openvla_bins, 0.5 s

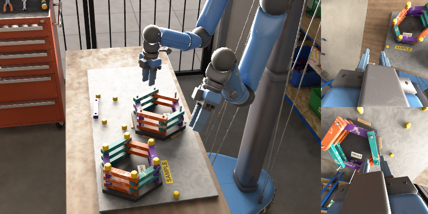R -52 -116 1683, -8 80 60, -66 -49 57, 32. L 111 59 1212, -37 91 17, -21 -26 94, 32. Base. Camera 2020, 4 -78 -62

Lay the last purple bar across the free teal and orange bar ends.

128 128 128 128 128 128 87 128 128 128 128 128 128 87 129 157 128
